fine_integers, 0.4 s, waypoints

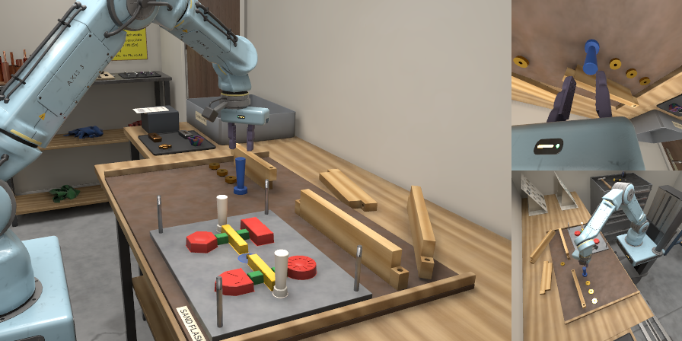R 586 209 130, -1 -1 -100, -70 71 0, 32. Base. Camera 162 -840 445, 39 86 -32, 91 -41 1
58612,20867,12984,11852,-29015,39,3218,0,0,0

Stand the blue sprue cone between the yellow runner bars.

58837,21440,11620,11929,-29002,16,3220,3,-3,0
